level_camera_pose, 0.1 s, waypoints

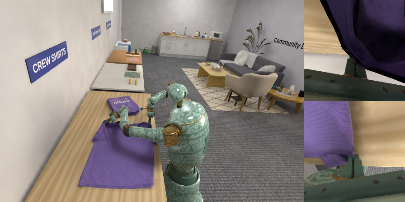R 65 930 1314, 0 94 -35, -7 35 94, 3. L -329 927 1284, -78 63 -7, -1 -12 -99, 3. Base. Camera 1781, 4 46 88, 100 -9 0
R516732579500594465493535594003 L418732571422563493499488401003 B500500500

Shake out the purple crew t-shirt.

R515740586503591459494541591000 L417739578425565492499487401001
